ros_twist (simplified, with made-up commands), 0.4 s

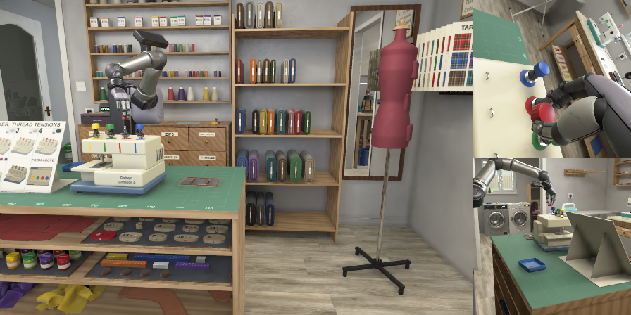R 177 -643 290, 0 0 -100, 56 -83 0, 20, tips 13 23 104, 20 56 105, 5 55 105, -9 36 47. Base. Camera 722 -1871 388, -7 98 -21, 100 8 0

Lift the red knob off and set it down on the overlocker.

twist: {linear: {x: -0.006, y: 0.021, z: -0.107}, angular: {x: 0.01, y: 0.00, z: -1.21}}
gripper: {position: 0.005}
thumb: {thumb_x: 0.000, thumb_y: 0.000, thumb_z: 0.000}
index: {index_x: 0.000, index_y: 0.000, index_z: 0.000}
middle: {middle_x: 0.000, middle_y: 0.000, middle_z: 0.000}
ring: {ring_x: 0.000, ring_y: 0.000, ring_z: 0.000}
cmd_vel: {linear: {x: 0.000, y: 0.000}, angular: {z: 0.000}}
